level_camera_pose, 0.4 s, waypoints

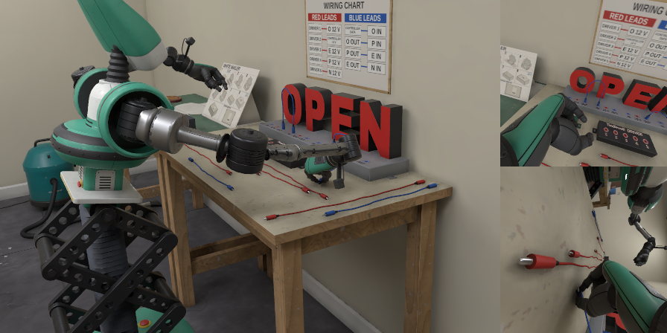R 184 566 1555, 18 72 68, -95 -5 31, 3, tips 13 34 125, 16 59 126, 7 45 64, -10 43 57, -22 42 51. L -126 325 1965, 59 71 -40, -56 0 -83, 11, tips 15 -28 124, 15 -65 126, 6 -43 75, -10 -40 66, -21 -40 59. Base. Camera 578, -2 31 95, 100 6 0
R546641639518572568405495531003t500500500i500500500m500500500r500500500l500500500 L469581741559571460444500417011t500500500i500500500m500500500r500500500l500500500 B500500500

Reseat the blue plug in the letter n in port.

R546642639518572567405495531018t502491499i499511499m500499506r500499504l500498504 L469581741558571460443500418012t500501500r500500499l499500499
